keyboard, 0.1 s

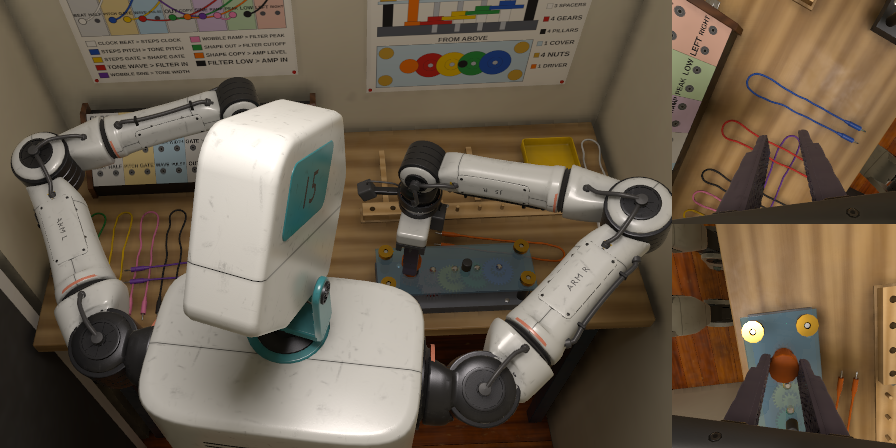R 105 1063 660, 0 100 0, 23 0 97, 33. L -173 1030 767, 0 100 0, 61 0 -79, 36. Base. Camera 1178, -2 82 57, 100 3 0

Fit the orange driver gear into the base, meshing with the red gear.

R> f3 x9
